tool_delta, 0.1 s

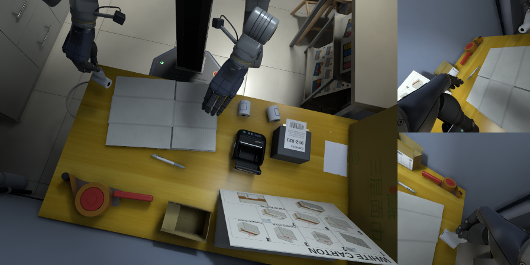R -277 684 413, 0 100 -1, -41 -1 -91, 0, tips 15 43 125, 26 47 125, 6 50 127, -10 43 56, -22 42 51. L 105 682 335, 0 100 0, 59 0 81, 96, tips 15 12 123, 21 -106 124, 4 -106 125, -13 -107 122, -28 -104 102. Base. Camera 1645, 7 95 29, 100 -7 0

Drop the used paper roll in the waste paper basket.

R451491501501500504500t504532485i493488494m499484491r500500500l500500500 L500500500 B500500500
